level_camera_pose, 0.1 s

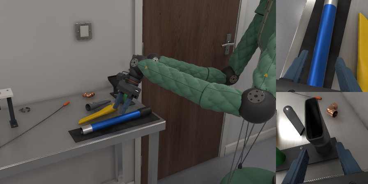R -73 541 1426, -76 50 -41, -47 0 88, 51. L -79 529 1083, -43 86 -28, -55 0 83, 51. Camera 604, 0 38 92, 100 -1 0
R482635606424550459453500588051 L480632521457586472445500583051

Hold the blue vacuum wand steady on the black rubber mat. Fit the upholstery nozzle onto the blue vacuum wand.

R476639604424550459453500588051 L479640520457586471445500583051
